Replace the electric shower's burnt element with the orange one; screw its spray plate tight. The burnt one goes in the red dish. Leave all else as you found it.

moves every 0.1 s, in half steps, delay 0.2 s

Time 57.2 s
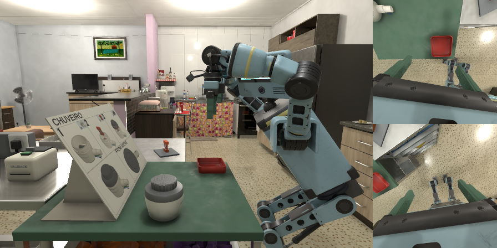C510 R548523555500600499524501597110e583505613 L523529453499600500524500597110e593496427

hold
R500496500 L500496500
R503484499e503486499 L503484499e496496491
R503470499e505470499 L503470499e494486487
R503458499e509460496 L501458498e494474490
R500450500e510456492 L500450500e495468497
R500448500e511454490 L500448500499500502500e496464500
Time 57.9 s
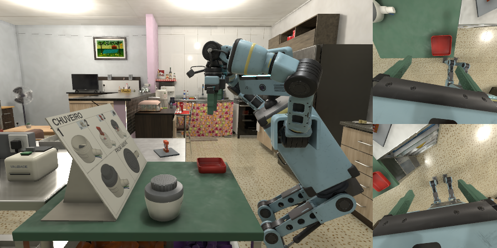C510 R548518555500600499524501597110e584501613 L523524453499600501524500597110e592494426

R500452500502500501500e510456492 L500452500e498464499
R500458500e508458495 L500458500e498462499
R500458500e508458495 L500458500e500462500
R500460500e507460497 L500458500e500462500
R500458500e507458497 L500458500e500462500
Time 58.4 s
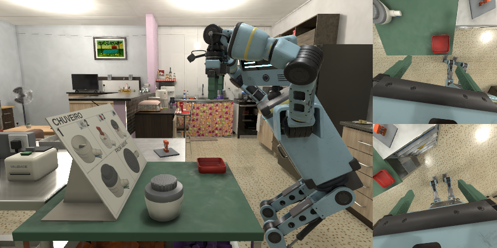C510 R549504555499600500524500597110e587488610 L523510453499600500524500597110e591484425

R500456500e508456495 L500456500e499460502
R500454500e508456495 L500456500e499460502
R497458501e507458497 L497460501e497462501
R497468501e503464502 L497468501e498464496
R497482501498500499500e501474505 L497482501e498474496
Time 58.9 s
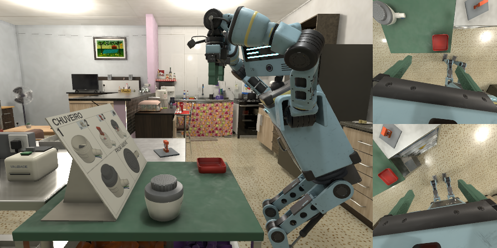C510 R549492555499600500524500597110e589476609 L523498453499600500524500597110e591473425

R497496501 L497496501501500498500e497490498
R497502501 Le496502500
hold
hold
hold
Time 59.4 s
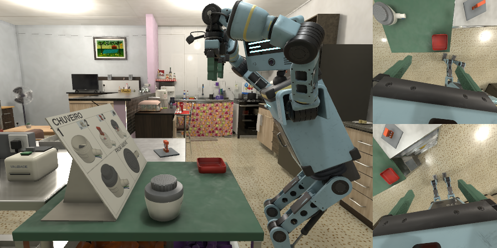C510 R548489555500600499524501597110e589471609 L522495453500600501524499597110e590468425

hold
B500502501
B501504502
B501507503
B501510505
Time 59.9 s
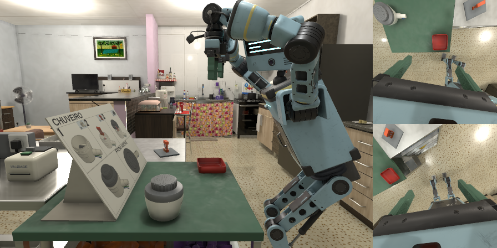C510 R548489554500600499523501597110e589471609 L523495453500600500524500597110e590468424

B502512506
B503515507
B503517508
B503520510
B503522511
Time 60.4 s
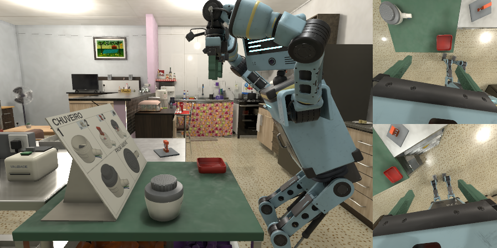C510 R545489546500600499521501598110e585471602 L522495444499600501522500598110e590468418

B504524512
B504526513
B504529514
B504530515
B505532516
